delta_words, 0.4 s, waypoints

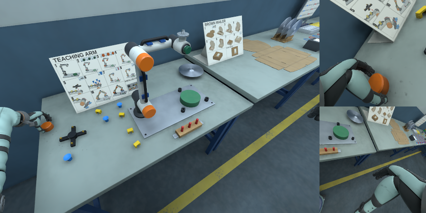R 348 225 165, -19 94 -28, 53 34 77, 81, tips 13 -10 103, 18 89 104, 3 90 105. L -570 539 386, 0 100 0, 17 0 -99, 58, tips 13 -4 105, 18 -75 105, 4 -75 105. Base. Head 0 36. Camera 552, 0 72 69, 100 0 0

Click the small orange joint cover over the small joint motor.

R right 0 tipaway 0t500500500i500500500 L right 1 down 4 tipaway 0 close 14t500493500i500507500m500509500 B500500500
